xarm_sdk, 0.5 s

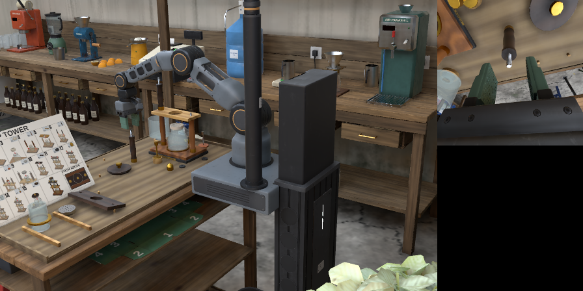R 644 21 180, 0 1 -100, 12 99 1, 44. Base. Camera -904 1451 833, 57 -75 -34, -80 -60 -4
arm.set_servo_cartesian([643.6, 21.1, 180.3, 179.5, -0.2, 172.9])
arm.set_gripper_position(397)
base.move(0.0, 0.0, 0.0)

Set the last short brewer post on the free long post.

arm.set_servo_cartesian([644.7, 19.4, 140.8, 179.7, 0.3, 172.9])
